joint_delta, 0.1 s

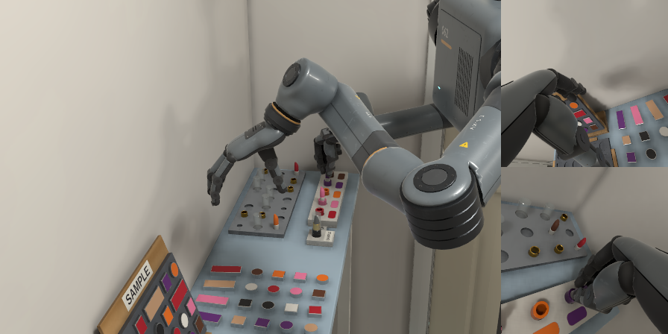R joints -41 24 -3 125 -16 -72 79, 288 -448 53, 0 0 -100, 40 -92 0, 2, tips 18 37 124, 24 54 124, 6 56 125, -14 43 57. L joints 49 54 -58 131 34 -90 79, 514 76 274, 0 0 -100, -100 0 0, 96, tips 17 13 122, 29 -106 123, 6 -107 125, -18 -107 121. Torso joints 823. Base. Camera 552 1168 821, -4 -91 -42, -100 6 -4

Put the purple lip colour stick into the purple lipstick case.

R500499499496500503501503t500499500i500503500m500501500r500500500 L501499499499500500500500 B500500500
